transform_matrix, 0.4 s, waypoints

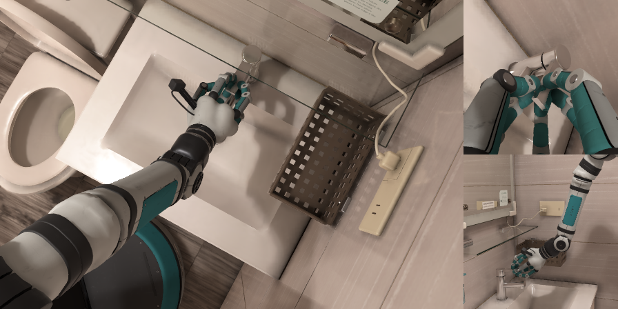R 644 418 950, 57 61 -55, 73 -68 1, 18, tips 0 -15 146, 17 -6 146, 11 15 147, -10 14 147, -15 -4 146. Camera 579 218 1780, 3 8 -100, 96 -28 1
matrix: 0.372 0.731 0.571 0.644 0.406 -0.682 0.609 0.418 0.835 0.005 -0.551 0.950; gripper: 0.018; thumb: 0.000 -0.015 0.146; index: 0.017 -0.006 0.146; middle: 0.011 0.015 0.147; ring: -0.010 0.014 0.147; little: -0.015 -0.004 0.146

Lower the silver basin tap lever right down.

matrix: 0.377 0.730 0.570 0.636 0.407 -0.683 0.606 0.410 0.832 0.004 -0.555 0.952; gripper: 0.029; thumb: 0.000 -0.024 0.147; index: 0.021 -0.006 0.146; middle: 0.014 0.020 0.146; ring: -0.015 0.020 0.147; little: -0.023 -0.007 0.147
